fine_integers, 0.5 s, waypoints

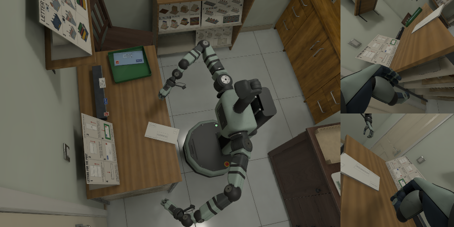R 468 -218 959, 28 21 -94, 74 58 35, 0, tips 18 37 67, 14 40 105, 5 36 62, -8 33 55. L 554 444 883, 16 -18 -97, -63 74 -24, 32, tips 12 -17 105, 18 -61 106, 4 -61 105, -10 -62 102. Base. Camera 672 513 2589, -13 -35 -93, -98 19 7
46805,-21756,95856,12886,26474,4786,0,1801,3698,6739,1445,4015,10452,520,3623,6212,-825,3340,5539,55381,44377,88294,-10447,28478,-3370,3153,1249,-1707,10471,1754,-6122,10553,376,-6117,10519,-1037,-6232,10249,0,0,0

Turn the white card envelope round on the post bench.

46739,-21921,95857,12888,26468,4819,0,1846,3724,6814,1439,3993,10444,504,3669,6281,-833,3313,5571,55336,44261,88429,-10453,28446,-3323,3195,1267,-1714,10473,1803,-6087,10517,380,-6080,10488,-1011,-6243,10242,2228,5793,-16
